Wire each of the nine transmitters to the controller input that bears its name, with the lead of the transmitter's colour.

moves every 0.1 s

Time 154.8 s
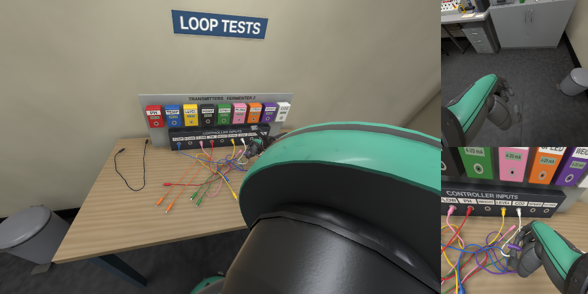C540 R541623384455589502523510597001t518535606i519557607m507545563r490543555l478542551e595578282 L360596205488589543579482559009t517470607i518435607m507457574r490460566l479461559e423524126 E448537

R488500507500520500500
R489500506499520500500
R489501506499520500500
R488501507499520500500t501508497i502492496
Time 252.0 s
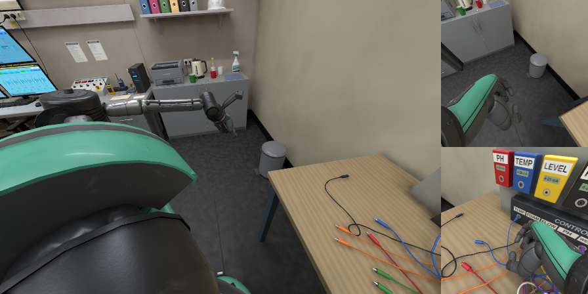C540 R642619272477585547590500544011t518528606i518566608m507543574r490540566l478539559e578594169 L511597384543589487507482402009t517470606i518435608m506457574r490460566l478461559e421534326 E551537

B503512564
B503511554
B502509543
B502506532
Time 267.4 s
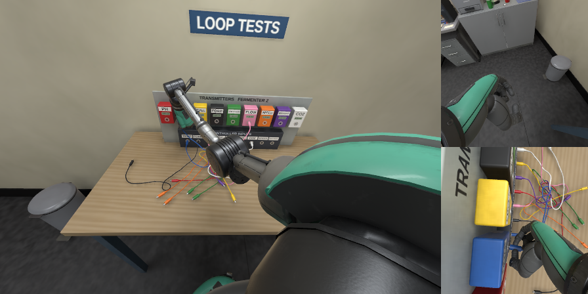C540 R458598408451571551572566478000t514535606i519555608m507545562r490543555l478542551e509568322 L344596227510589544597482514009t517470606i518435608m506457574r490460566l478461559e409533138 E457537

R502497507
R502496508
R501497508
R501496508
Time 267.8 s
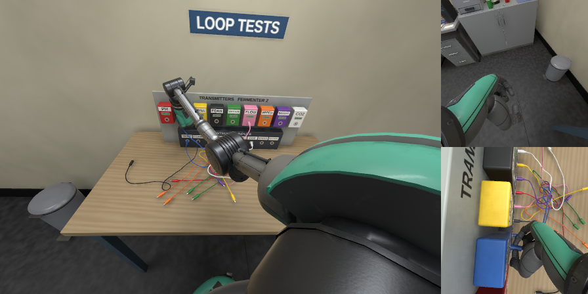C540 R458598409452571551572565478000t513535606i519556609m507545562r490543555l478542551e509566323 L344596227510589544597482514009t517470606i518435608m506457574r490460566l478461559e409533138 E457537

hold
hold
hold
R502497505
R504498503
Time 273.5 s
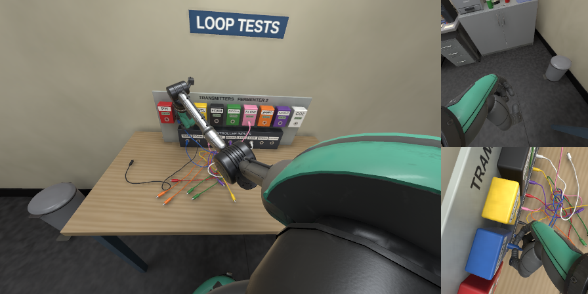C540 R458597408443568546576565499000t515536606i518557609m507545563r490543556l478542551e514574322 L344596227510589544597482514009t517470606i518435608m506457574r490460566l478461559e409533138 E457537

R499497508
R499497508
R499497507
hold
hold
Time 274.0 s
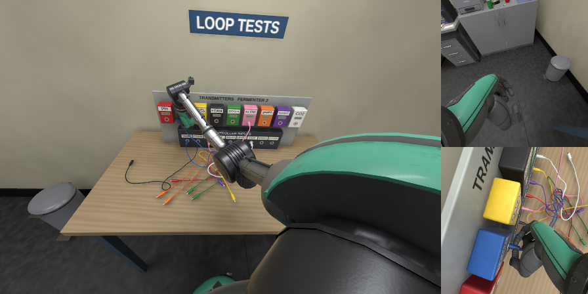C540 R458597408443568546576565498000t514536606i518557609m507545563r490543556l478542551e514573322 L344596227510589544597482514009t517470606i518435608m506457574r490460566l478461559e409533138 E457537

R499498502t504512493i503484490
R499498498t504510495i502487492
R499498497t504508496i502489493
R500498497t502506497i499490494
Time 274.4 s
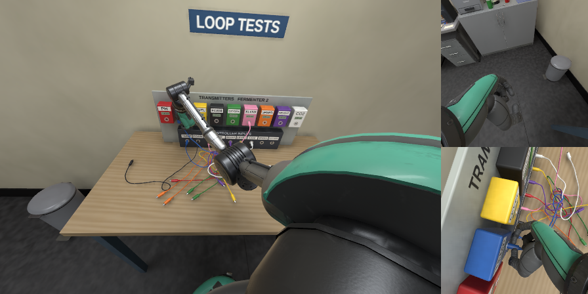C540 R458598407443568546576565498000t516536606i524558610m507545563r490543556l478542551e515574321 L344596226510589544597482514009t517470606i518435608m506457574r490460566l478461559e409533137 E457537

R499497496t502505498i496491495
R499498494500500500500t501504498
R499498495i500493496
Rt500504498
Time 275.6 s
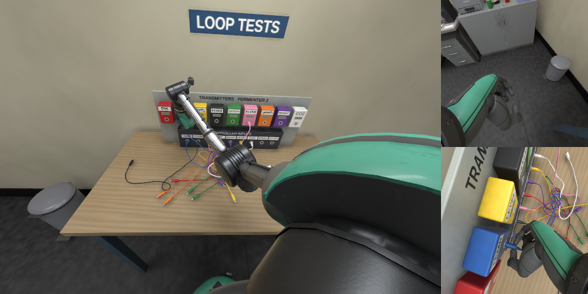C540 R458597405443567547576565499004t518533606i518560610m507545563r490543556l478542551e515575320 L344596226510589544597482514009t517470606i518435608m506457574r490460566l478461559e409533137 E457537

Rt500494500i499506499m500500502r500499501l501500501
Rt500496500i499507498m500499506r500500503l501498503
Rt500498500r500499505l501498505
Ri500501499m500500506r500497505l500499503
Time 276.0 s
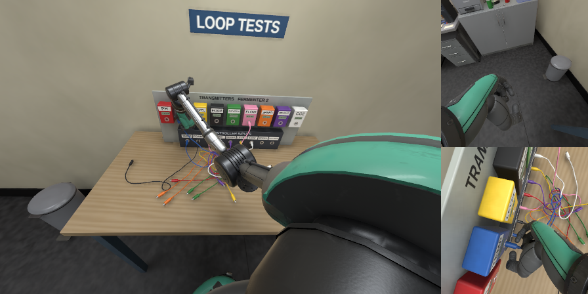C540 R458597405443567547576565499011t518529606i517567608m507544568r490542560l478540555e515575320 L344596226510589544597482514009t517470606i518435608m506457574r490460566l478461559e409533137 E457537

R501499499i500498500m500500506r500498505l500500502
R505494491r500500503l500500502
R510489483500499500500r500501503
R511488478500493502500r500500502l500500502
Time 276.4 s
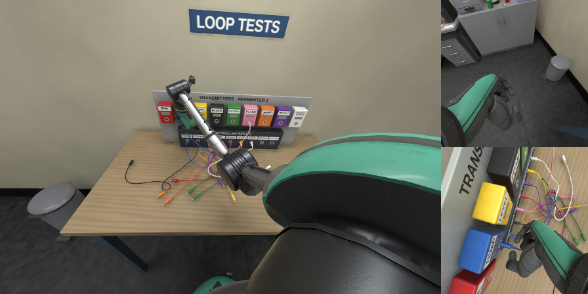C540 R460595402443567546576565499010t518529606i517565608m507544573r490541564l478540557e517578319 L344596226510589544597482514009t517470606i518435608m506457574r490460566l478461559e409533137 E457537

R510491476500486505500t500499500i500501500
R509495477500482506500r500499501l500500502
R507498480500481506500
R505501482500481506500r500500501l501500501
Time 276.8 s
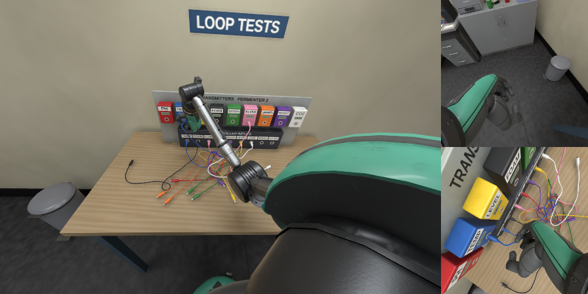C540 R463592391427561529567572518011t518528606i517566608m507544574r490540565l478540559e525586315 L344596226510589544597482514009t517470606i518435608m506457574r490460566l478461559e409533137 E457537

R503502482499481505500l501499501e519510494
R502503482499481505500
R502504484499480504500
R501505484498480504500
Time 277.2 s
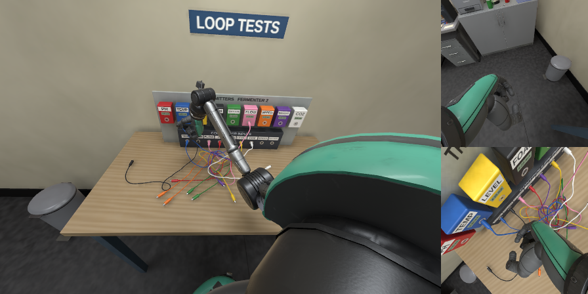C540 R464594383418556506555576534012t518528606i517566608m507544574r490540566l479539560e532590313 L344596226510589544597482514009t517470606i518435608m506457574r490460566l478461559e409533138 E457537

R501505484498480503500
R500506484499481502500
R500506484500481502500
R499506484500480501500
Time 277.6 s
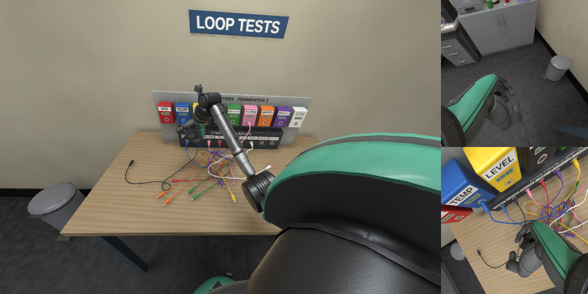C540 R464596375417553482540579547012t518528606i517566608m507544574r490540566l479539560e536592311 L344596226510589544597482514009t517470606i518435608m506457574r490460566l478461559e409533137 E457537

R499507484500480500500
R498508484501480500500
R498508484502480499500
R498508484503481499500
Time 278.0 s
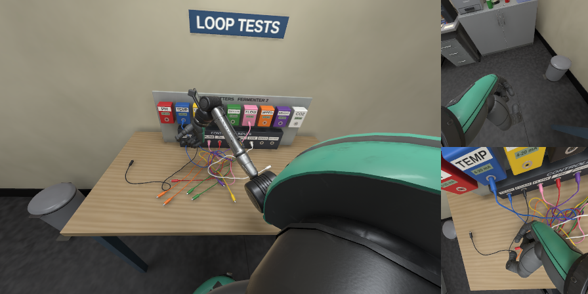C540 R463599368426554460526577558012t518528606i517566608m507544574r490540566l479539560e538592311 L344596226510589544597482514009t517470606i518435608m506457574r490460566l478461559e409533137 E457537

R497508484503481499500
R497508483504481498500
R497508484506481498500
R497508484507482499500
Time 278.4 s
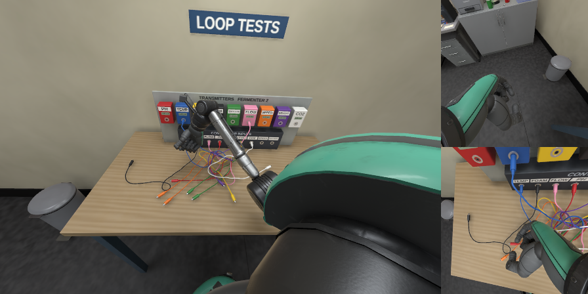C540 R463602361438558447512573567012t518528606i517566608m507544574r490540566l479539560e540592311 L344596226510589544597482514009t517470606i518435608m506457574r490460566l478461559e409533137 E457537

R497508484508482499500
R496508484509483500500
R496508484509483500500
R497508483510483501500
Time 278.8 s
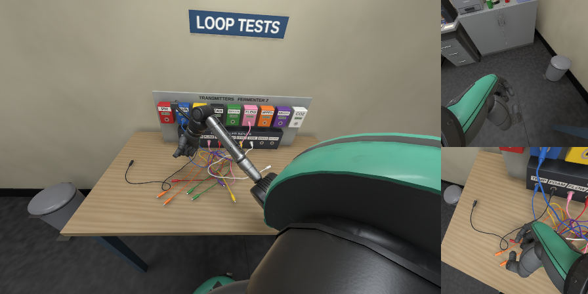C540 R461606353455567440491563577012t518528606i517566608m507544574r490540566l479539560e543593310 L344596226510589544597482514009t517470606i518435608m506457574r490460566l478461559e409533137 E457537

R497509484511483502500
R497509484511484502500
R497509484511485503500
R497509483511485504500
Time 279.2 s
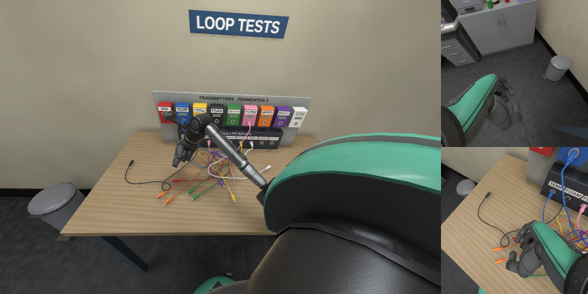C540 R461611347466575443471549582012t518528606i517566608m507544574r490540566l479539560e548595308 L344596226510589544597482514009t517470606i518435608m506457574r490460566l478461559e409533137 E457537

R497509484511485504500
R498509484511485505500
R498510484511485506500
R498511484511486507500
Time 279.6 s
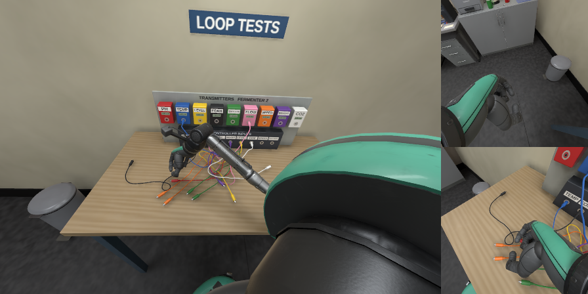C540 R460615340472581449449533580012t518528606i517566608m507544574r490540566l479539560e553597303 L344596226510589544597482514009t517470606i518435608m506457574r490460566l478461559e409533137 E457537

R498511484511486508500
R498512484511486509500
R498513484510486509500
R498515484509486510500
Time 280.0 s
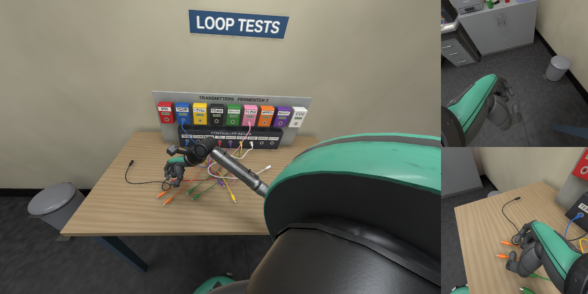C540 R459621334471585456431513571012t518528606i517566608m507544574r490540566l479539560e560599298 L344596226510589544597482514009t517470606i518435608m506457574r490460566l478461559e409533137 E457537

R498516484509487510500
R498521483506491507500
R498525483503495504500
R498525488
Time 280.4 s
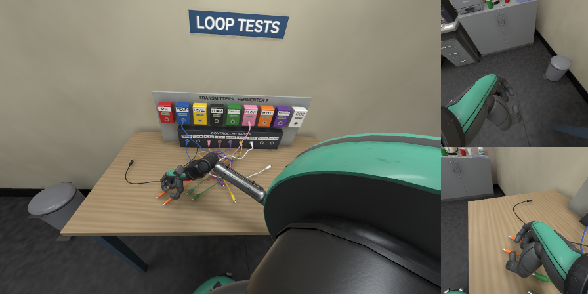C540 R458630327469586459422502563012t518528606i517566608m507544574r490540566l479539560e565600291 L344596226510589544597482514009t517470606i518435608m506457574r490460566l478461559e409533137 E457537

R499520494
R499512497
hold
R500500500
hold
Ri500499500
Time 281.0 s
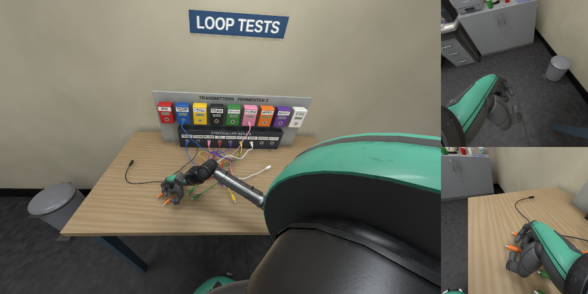C540 R458634326469586459422502563012t518528606i517566608m507544574r490540566l479539560e565601289 L344596226510589544597482514009t517470606i518435608m506457574r490460566l478461559e409533137 E457537

R497502500t500503499i501497499r500500499l500500499
R495505500t499500500i500499500r499500500l500501500
R495508500501500500500t500501500
R497511501
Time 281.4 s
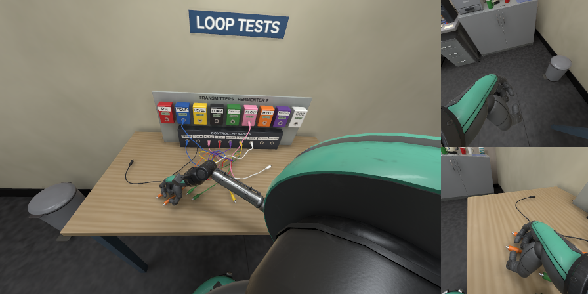C540 R456636326469586459422501563010t517529606i518564608m507544574r490540566l479539560e564601289 L344596226510589544597482514009t517470606i518435608m506457574r490460566l478461559e409533137 E457537

R499512500
R500511500r501500500l500499500
R500508500
R500505500
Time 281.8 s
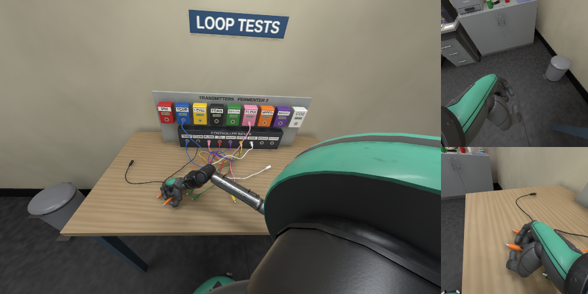C540 R456641326469586460422501563009t518530606i518564608m507544574r490540566l478539560e563602288 L344596226510589544597482514009t517470606i518435608m506457574r490460566l478461559e409533137 E457537

hold
R500501500
Rt500502500i500497500
Rt500505500i501495500
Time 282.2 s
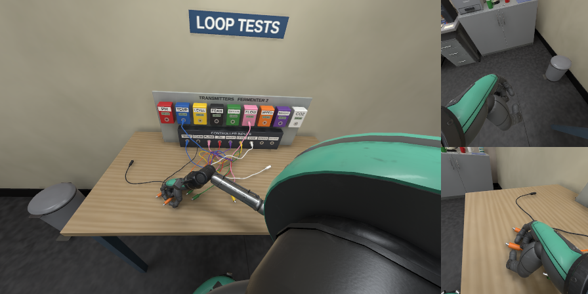C540 R456641326469586460422501563009t518530606i518564608m507544574r490540566l478539560e563602288 L344596226510589544597482514009t517470606i518435608m506457574r490460566l478461559e409533138 E457537

hold
Ri501495500
Ri500495500
Rt500497500i500499500
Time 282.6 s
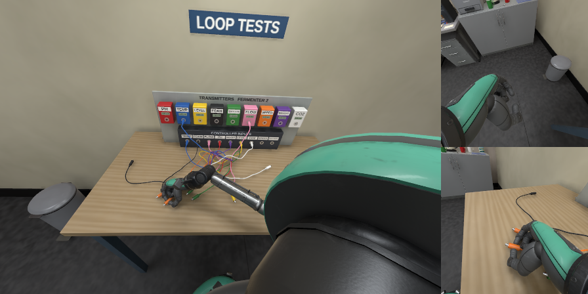C540 R456642326469586460422501563002t518534606i519559608m507544574r490540566l478539560e563602288 L344596226510589544597482514009t517470606i518435608m506457574r490460566l478461559e409533137 E457537

Rt501504497i501495496m500500499r500500499l501501499
Rt501512493i502489493m500500497r500500497l501500497
Rt502518490i503484490l501500497
Rt501514493i503487493m500500497r500500497l501500497
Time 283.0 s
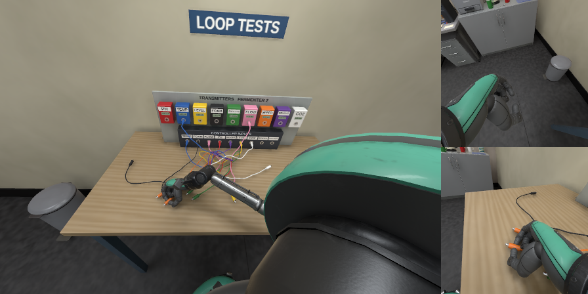C540 R456642326469586460422501563000t518535605i519557606m507544572r491540564l479539558e563602288 L344596226510589544597482514009t517470606i518435608m506457574r490460566l478461559e409533137 E457537

Rt501510496i502490496m500500497r499500497l501500497
Rt500506497i501493497m500500497
Rm500500497r500500497l500500498
R501498500m500500497l500500498
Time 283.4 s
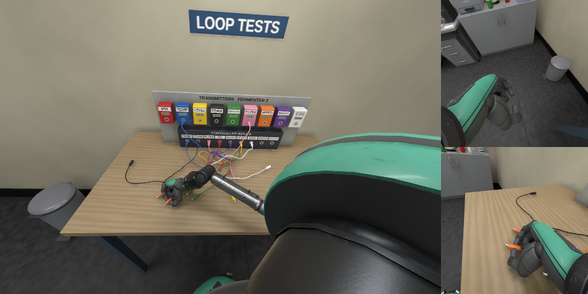C540 R456642326469586460422501563001t518535606i519557607m507544567r490540560l479539554e563602288 L344596226510589544597482514009t517470606i518435608m506457574r490460566l478461559e409533137 E457537

R506491503499501500500m500500497r500501497l500500498
R513482507498502500500
R521474511497505499500m500501498r500501498l500501499
R526471514496509498500
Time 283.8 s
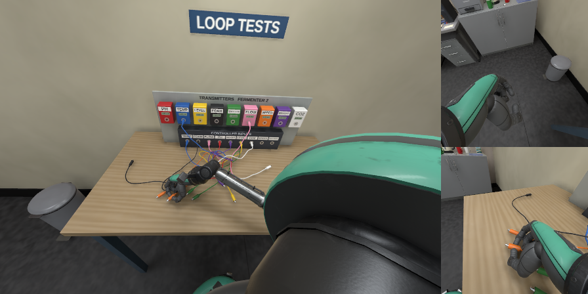C540 R461635329468585459425503566001t518535606i519557607m507544564r490541558l479539552e567600289 L344596226510589544597482514009t517470606i518435608m506457574r490460566l478461559e409533137 E457537

R528475515495511497500t501508496m500501498r500501499l500501499
R527481515495512496500t501510495i502491495l500501499
R526486516495513495500t501511494i502489494r499501499
R525490516496514495500t502513493i503488493r499501499l500501500
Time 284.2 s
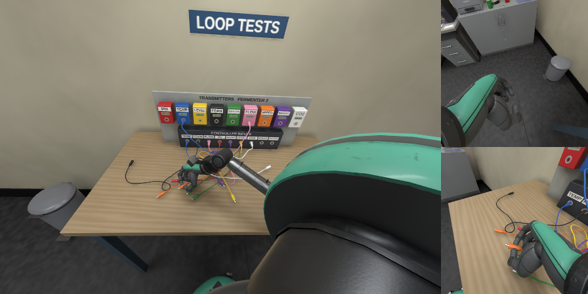C540 R472626335465584459438511578001t518535606i519556607m507545562r490542557l478541551e574597289 L344596226510589544597482514009t517470606i518435608m506457574r490460566l478461559e409533137 E457537

R524493516496515495500t501512494l500501500
R524495515496515495500t501510495i502491495r500501499
R523496516496515495500t500507497i501494497l500501499
R523497516496516495500
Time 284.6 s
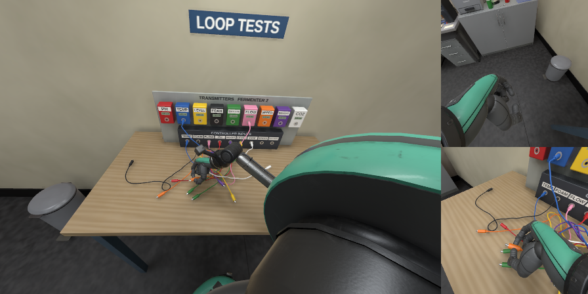C540 R482624342462585463458520588001t518535606i519556607m507545562r490543556l478542551e577596287 L344596226510589544597482514009t517470606i518435608m506457574r490460566l478461559e409533138 E457537

R523498516496516495500
R523499516497516495500
R523500515497516495500t501507496
R523500515497517496500
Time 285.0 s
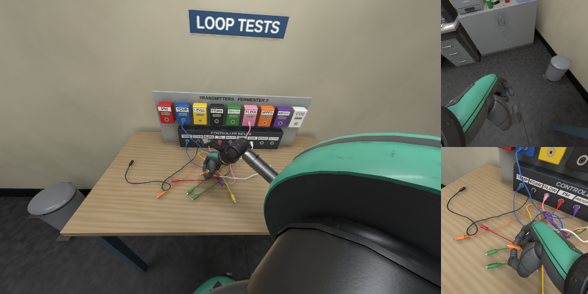C540 R492623349459585468481527595001t518535606i519556607m507545562r490543555l478542550e578596285 L344596226510589544597482514009t517470606i518435608m506457574r490460566l478461559e409533137 E457537

R523500515498517497500
R523500515498517497500
R523501515498517496500
R524502515498517496500
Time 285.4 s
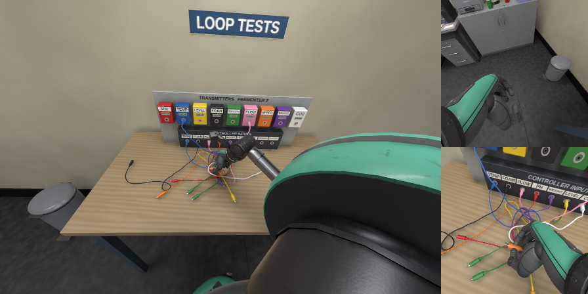C540 R500623355456586475503530595001t518535606i519556607m507545562r490543555l478542550e578597283 L344596226510589544597482514009t517470606i518435608m506457574r490460566l478461559e409533137 E457537

R524502515499517497500
R524501515499518497500
R524501514499518497500
R524501514499517497500
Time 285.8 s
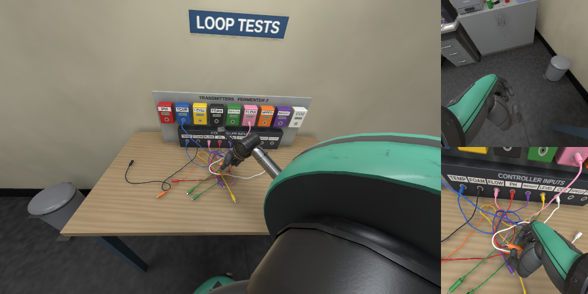C540 R512624362455588486532531590001t518535606i519556607m507545562r490543555l478542550e577597282 L344596226510589544597482514009t517470606i518435608m506457574r490460566l478461559e409533137 E457537

R525502513499517498500
R525502513500518498500
R525502513500518498500
R525502513500518497500
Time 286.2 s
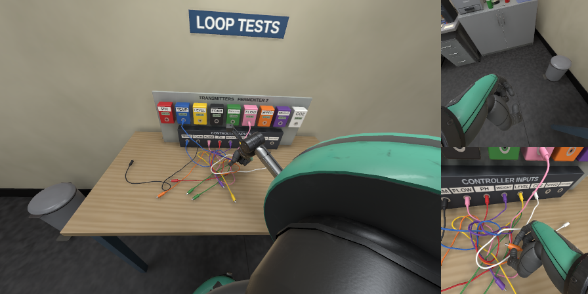C540 R522625368455589497554530578001t518535606i519556607m507545562r490543555l478542550e576598281 L344596226510589544597482514009t517470606i518435608m506457574r490460566l478461559e409533137 E457537

R525502513500517497500e499500502
R525502513501517498500e499500502
R526502513502518498500e498501502
R525503512502518498500e496502502
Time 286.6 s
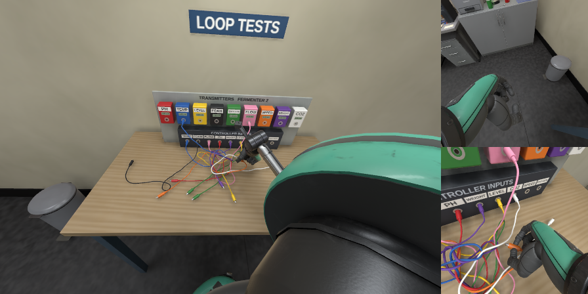C540 R532626373458590507571528564001t518535606i519556607m507545562r490543555l478542550e575599282 L344596226510589544597482514009t517470606i518435608m506457574r490460566l478461559e409533137 E457537

R525502513502517498500e496501503
R525502513501517498500
R525503513502517498500
R525503513502517498500
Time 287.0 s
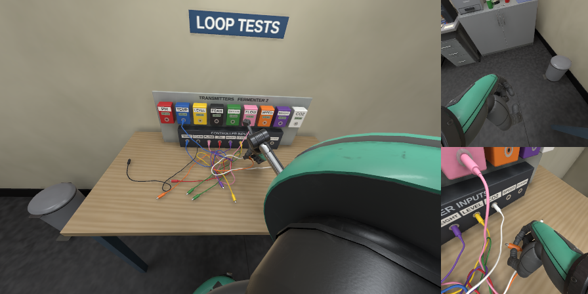C540 R544628379465591521587524543001t518535606i519556607m507545562r490543555l478542550e573599283 L344596226510589544597482514009t517470606i518435608m506457574r490460566l478461559e409533137 E457537

R525503514502517497500
R525503516503517497500
R524504517503516497500
R523504519503516498500e495497514
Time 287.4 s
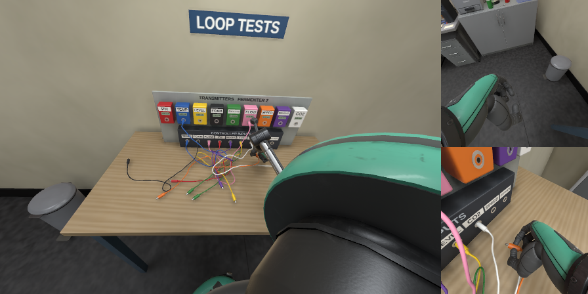C540 R553629385473591530595520524001t518535606i519556607m507545562r490543555l478542550e570600287 L344596226510589544597482514009t517470606i518435608m506457574r490460566l478461559e409533137 E457537

R522503522503515497500e495495518
R522503525503514497500e493494521
R519502527503512497500i502492496l501499501e492493522
R515502526502509498500
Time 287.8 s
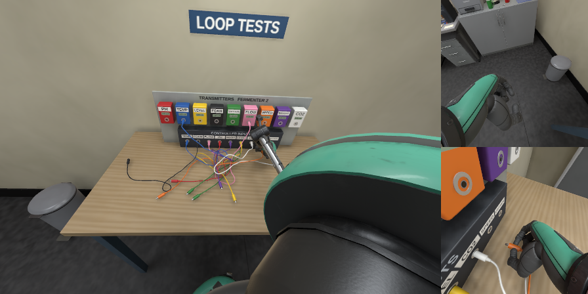C540 R563631395484591538599516504001t518535606i519556607m507545562r490543555l478542550e567597296 L344596226510589544597482514009t517470606i518435608m506457574r490460566l478461559e409533138 E457537

R510500523502505498500t501509495i502491494
R507499518501503498500t501511495i502489493
R504498511t500510495i501490493
Rt500507497i499493496
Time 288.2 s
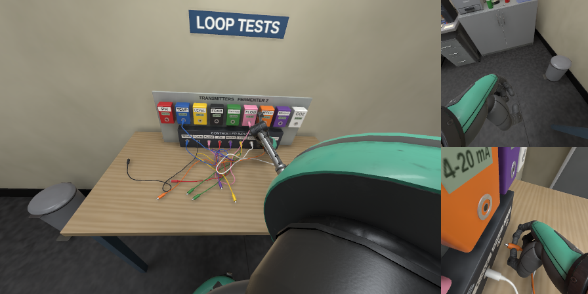C540 R567631404489591541599513497001t518535606i522556607m507545562r490543556l478542551e565594302 L344596226510589544597482514009t517470606i518435608m506457574r490460566l478461559e409533137 E457537

hold
hold
hold
hold
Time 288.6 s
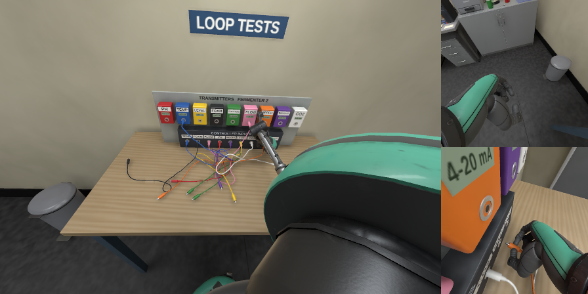C540 R567631405489591541599513497001t518535606i519556608m507545562r490543556l478542551e565594303 L344596226510589544597482514009t517470606i518435608m506457574r490460566l478461559e409533138 E457537

R500501502499496500500
R500502505498492500500
R501501506498493500500
R500500506499496500500
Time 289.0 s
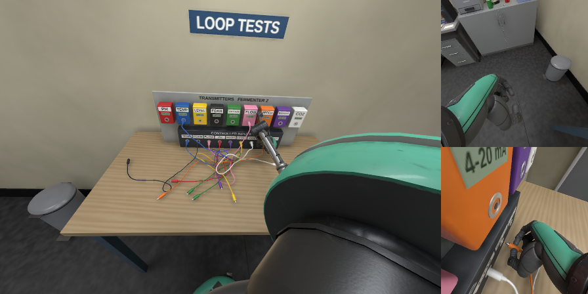C540 R567631406486591538599513504001t518535606i519556608m507545562r490543556l478542551e566593303 L344596226510589544597482514009t517470606i518435608m506457574r490460566l478461559e409533137 E457537

R500500506
R500500506
R500499506
R500499505
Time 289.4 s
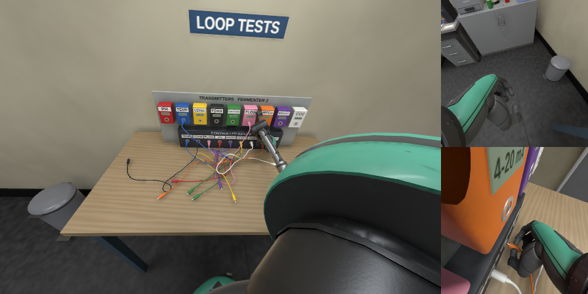C540 R567632408486592537599513505001t518535606i519556608m507545562r490543556l478542551e565592305 L344596226510589544597482514009t517470606i518435608m506457574r490460566l478461559e409533138 E457537

R500499504i501492495
Rt502509496i502491494
Rt502511495i502489493
Rt503513494i503488492
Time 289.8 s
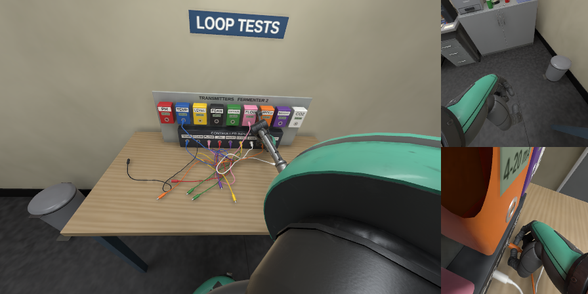C540 R567632409486592537599513505001t518535606i519556608m507545562r490543556l478542551e564592306 L344596226510589544597482514009t517470606i518435608m506457574r490460566l478461559e409533138 E457537

Rt503514492i503486490
Rt503516491i504485489
R500499501501500500500
R501498502505500501500
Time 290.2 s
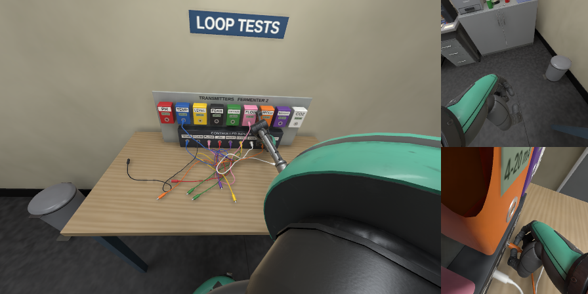C540 R567632409486592538599513505001t518535606i519556608m507545562r490543556l478542551e565592306 L344596226510589544597482514009t517470606i518435608m506457574r490460566l478461559e409533138 E457537

R501497503508501501500
R500496504508501500500
R499495505506501500500
R499496506
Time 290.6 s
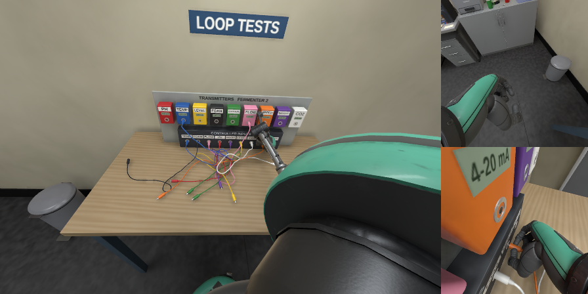C540 R567631410486588546599513505001t518535606i518557608m507545562r490543556l478542551e565594303 L344596226510589544597482514009t517470606i518435608m506457574r490460566l478461559e409533138 E457537

R498496507
R498497506
R498497505
R498497505
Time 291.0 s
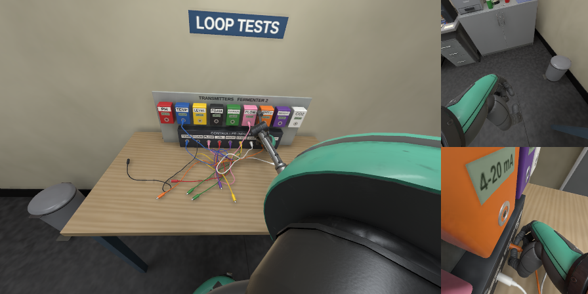C540 R567631411486587547599513505001t517535606i518557608m507545562r490543556l478542551e564594304 L344596227510589544597482514009t517470606i518435608m506457574r490460566l478461559e409533138 E457537

hold
R498497505
hold
hold
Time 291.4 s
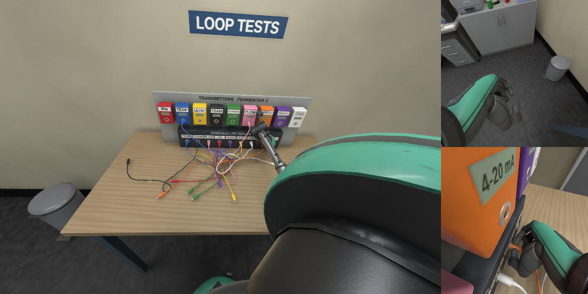C540 R566631412486587547599513505001t517535606i518557608m507545562r490543556l478542551e564593304 L344596227510589544597482514009t517470606i518435608m506457574r490460566l478461559e409533138 E457537

hold
R499498501t503513493i503485490
R499498498t503510495i502489492
R499499497t503507497i502491494
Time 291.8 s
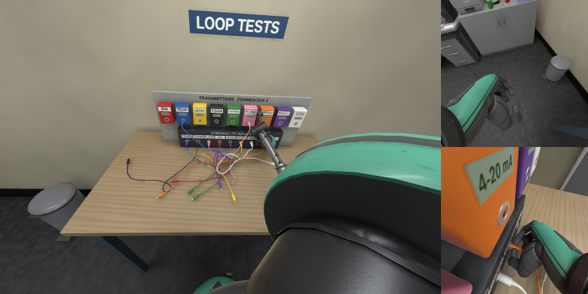C540 R567631411486587547599513505001t517535606i518557608m507545562r490543556l478542551e565594303 L344596226510589544597482514009t517470606i518435608m506457574r490460566l478461559e409533137 E457537

R499499496t502505498i501492495
R499499494t501504499i501494496
R499499493t500503499
Ri501495497
